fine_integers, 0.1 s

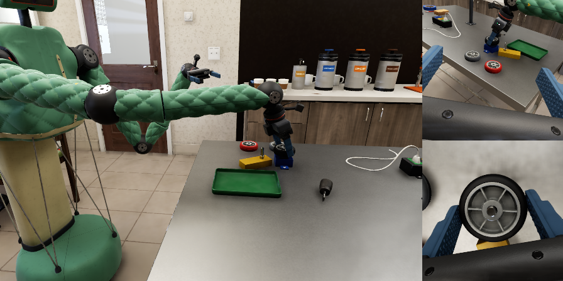R 1125 26 61, 30 19 -93, 52 -85 0, 74. L 722 375 248, 77 -63 -7, -63 -76 -12, 110. Camera 1147 -857 419, -30 88 -36, 95 32 0
112509,2623,6095,-28862,-8073,-5308,7373,72233,37454,24780,18941,-8004,18368,11000

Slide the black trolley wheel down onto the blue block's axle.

112493,2637,6058,-28875,-8072,-5272,10973,72236,37446,24778,18939,-8016,18379,11000
